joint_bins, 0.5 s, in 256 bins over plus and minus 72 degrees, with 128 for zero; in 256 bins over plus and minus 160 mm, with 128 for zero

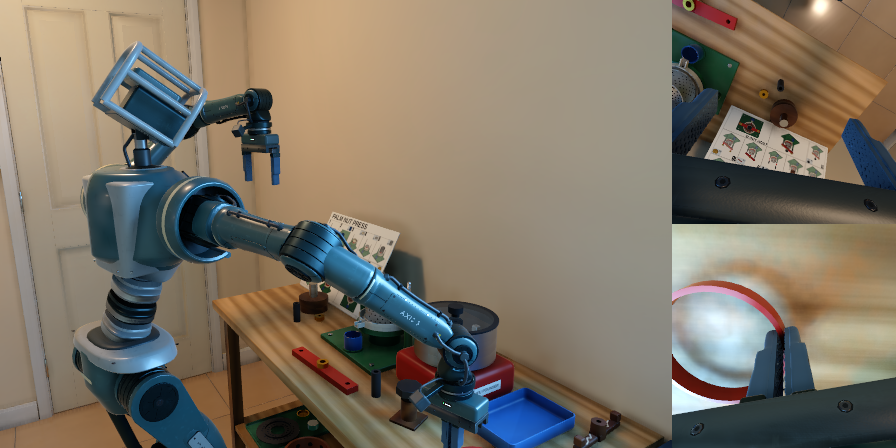R joints 59 92 -104 61 116 -53 -42, 229 -711 33, 0 1 -100, -2 100 1, 4. L joints 129 12 -89 90 -52 98 -99, 353 -15 462, 0 0 -100, 0 100 0, 110. Torso joints 427. Base. Camera -492 -1146 640, 69 69 -22, 70 -71 -2

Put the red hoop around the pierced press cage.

134 155 141 182 97 119 165 0 128 128 128 128 128 128 128 255 128 128 128 128
